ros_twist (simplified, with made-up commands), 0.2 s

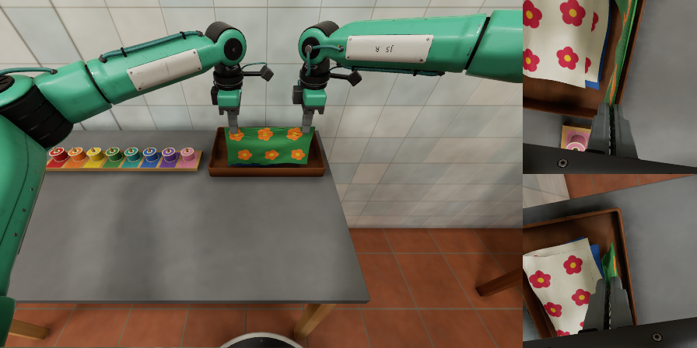R 653 -122 169, 0 0 -100, -100 0 0, 3. L 652 78 168, 0 0 -100, -100 -1 0, 3. Base. Head 0 46. Camera 137 0 517, 69 0 -72, 0 -100 0

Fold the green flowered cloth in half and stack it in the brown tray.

right_twist: {linear: {x: 0.014, y: 0.002, z: -0.060}, angular: {x: 0.00, y: 0.00, z: 0.00}}
right_gripper: {position: 0.000}
left_twist: {linear: {x: 0.016, y: -0.001, z: -0.059}, angular: {x: 0.00, y: 0.00, z: 0.00}}
left_gripper: {position: 0.000}
cmd_vel: {linear: {x: 0.000, y: 0.000}, angular: {z: 0.00}}
head: {pan: 0.00, tilt: 0.00}
